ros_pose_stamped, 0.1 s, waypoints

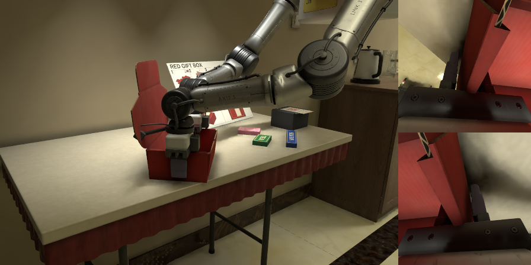R 488 32 29, 0 2 -100, -28 -96 -2, 22. L 553 251 29, 0 0 -100, -28 -96 0, 22. Base. Camera 621 1006 338, -15 -95 -27, -99 15 1
right_pose: {position: {x: 0.4884, y: 0.0322, z: 0.0292}, orientation: {x: -0.990, y: 0.143, z: -0.001, w: 0.009}}
right_gripper: {position: 0.0225}
left_pose: {position: {x: 0.5526, y: 0.2513, z: 0.0291}, orientation: {x: -0.990, y: 0.142, z: 0.000, w: 0.001}}
left_gripper: {position: 0.0224}
base: {forward: 0.0000, left: 0.0000, turn_left: 0.000}

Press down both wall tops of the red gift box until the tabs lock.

right_pose: {position: {x: 0.4864, y: 0.0318, z: 0.0131}, orientation: {x: -0.990, y: 0.144, z: 0.002, w: -0.002}}
left_pose: {position: {x: 0.5506, y: 0.2516, z: 0.0221}, orientation: {x: -0.990, y: 0.143, z: -0.001, w: 0.000}}
base: {forward: -0.0001, left: 0.0000, turn_left: 0.000}
